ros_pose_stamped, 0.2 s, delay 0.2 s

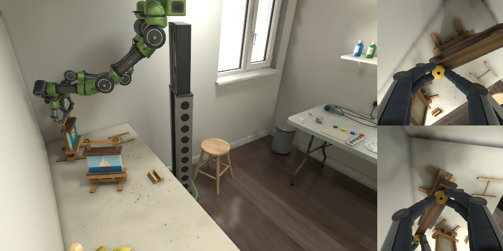R 663 -62 301, 1 0 -100, -89 -46 -1, 15, tips 0 -17 145, 12 16 146, -12 16 146. L 668 85 300, 0 0 -100, -59 -81 0, 16, tips 0 16 145, 12 -16 146, -12 -18 146. Base. Camera 284 1533 955, -26 -84 -47, -96 28 1
right_pose: {position: {x: 0.6628, y: -0.0615, z: 0.3007}, orientation: {x: -0.855, y: 0.518, z: -0.003, w: 0.004}}
right_gripper: {position: 0.0153}
right_thumb: {thumb_x: 0.0000, thumb_y: -0.0166, thumb_z: 0.1447}
right_index: {index_x: 0.0115, index_y: 0.0156, index_z: 0.1458}
right_middle: {middle_x: -0.0115, middle_y: 0.0160, middle_z: 0.1460}
left_pose: {position: {x: 0.6676, y: 0.0855, z: 0.3004}, orientation: {x: 0.950, y: -0.311, z: 0.001, w: 0.001}}
left_gripper: {position: 0.0160}
left_thumb: {thumb_x: 0.0000, thumb_y: 0.0161, thumb_z: 0.1447}
left_index: {index_x: 0.0115, index_y: -0.0164, index_z: 0.1464}
left_middle: {middle_x: -0.0115, middle_y: -0.0176, middle_z: 0.1460}
base: {forward: 0.0000, left: 0.0000, turn_left: 0.000}

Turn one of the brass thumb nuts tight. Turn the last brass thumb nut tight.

right_pose: {position: {x: 0.6631, y: -0.0599, z: 0.3018}, orientation: {x: -0.907, y: 0.422, z: -0.001, w: 0.002}}
right_gripper: {position: 0.0017}
right_thumb: {thumb_x: 0.0000, thumb_y: -0.0161, thumb_z: 0.1442}
right_index: {index_x: 0.0115, index_y: 0.0151, index_z: 0.1453}
right_middle: {middle_x: -0.0115, middle_y: 0.0156, middle_z: 0.1456}
left_pose: {position: {x: 0.6675, y: 0.0841, z: 0.3014}, orientation: {x: 0.979, y: -0.204, z: 0.002, w: -0.001}}
left_gripper: {position: 0.0144}
base: {forward: -0.0002, left: 0.0002, turn_left: 0.000}
